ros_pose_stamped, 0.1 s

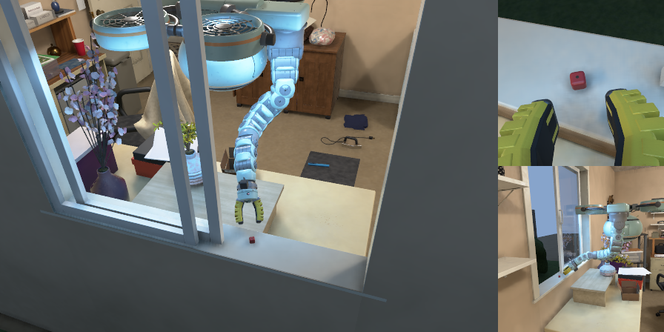R 262 -466 289, 32 -72 -61, -91 -42 2, 41. Camera 613 -1366 1216, -29 75 -59, 94 34 -3
pose: {position: {x: 0.2617, y: -0.4662, z: 0.2893}, orientation: {x: 0.758, y: -0.482, z: 0.365, w: 0.245}}
gripper: {position: 0.0411}

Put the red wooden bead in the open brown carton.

pose: {position: {x: 0.2621, y: -0.4659, z: 0.2859}, orientation: {x: 0.758, y: -0.481, z: 0.366, w: 0.245}}
gripper: {position: 0.0390}
